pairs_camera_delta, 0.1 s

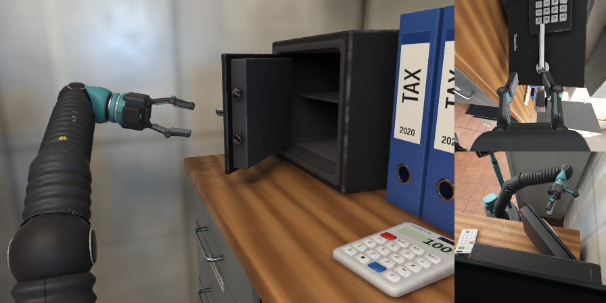R -89 -69 785, 99 15 6, 16 -94 -30, 48. Camera 1113, -3 -97 -24

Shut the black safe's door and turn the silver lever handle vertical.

position x=+14 y=-27 z=+27 rotation rx=-3.5 ry=+2.8 rz=-9.0
